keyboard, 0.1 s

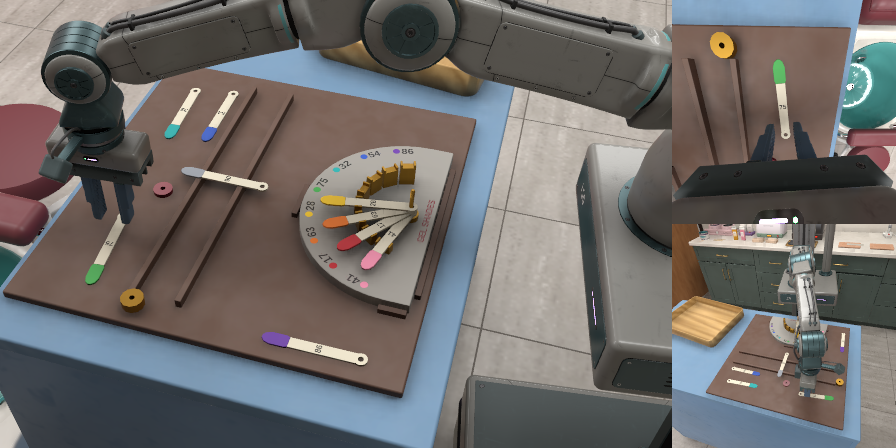R -271 727 732, -2 100 1, -98 -3 19, 26. Camera 1657, 1 71 70, 100 -2 0

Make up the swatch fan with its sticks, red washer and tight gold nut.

-
